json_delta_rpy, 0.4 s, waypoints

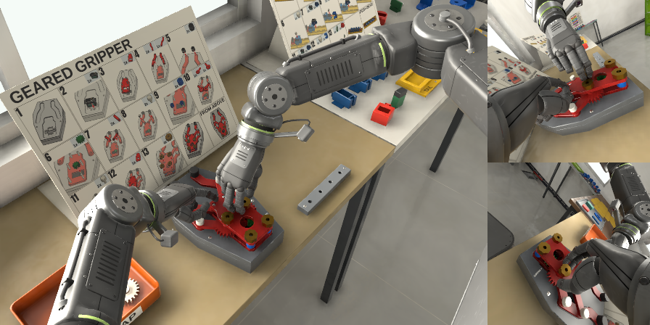R 491 -96 77, 0 -3 -100, -5 100 -3, 26, tips 12 20 104, 20 59 106, 5 58 106, -8 33 55, -18 33 50. L 539 -17 58, -21 -25 -94, -21 95 -21, 0, tips 28 -65 79, 24 -92 102, 5 -34 54, -8 -31 49, -19 -31 46. Base. Camera 199 316 701, 40 -56 -72, -80 -59 1

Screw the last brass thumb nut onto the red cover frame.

{"right": {"position": {"x": -1.6, "y": 3.6, "z": -2.4}, "rotation": {"roll": 1.6, "pitch": 0.0, "yaw": 52.0}, "thumb": {"thumb_x": 0.1, "thumb_y": -0.1, "thumb_z": 0.0}, "index": {"index_x": 0.0, "index_y": -0.2, "index_z": 0.0}, "ring": {"ring_x": 0.0, "ring_y": 0.0, "ring_z": 0.1}, "little": {"little_x": 0.1, "little_y": 0.0, "little_z": 0.1}}, "left": {"position": {"x": 0.1, "y": 0.6, "z": -0.2}, "rotation": {"roll": -0.1, "pitch": 0.1, "yaw": 0.0}, "thumb": {"thumb_x": -0.1, "thumb_y": -0.6, "thumb_z": 0.6}, "index": {"index_x": -0.1, "index_y": 0.1, "index_z": 0.0}, "middle": {"middle_x": 0.0, "middle_y": 0.1, "middle_z": -0.2}, "ring": {"ring_x": 0.4, "ring_y": -0.2, "ring_z": 0.3}, "little": {"little_x": 0.3, "little_y": 0.0, "little_z": 0.5}}, "base": {"forward": 0.1, "left": 0.0, "turn_left": 0.0}}
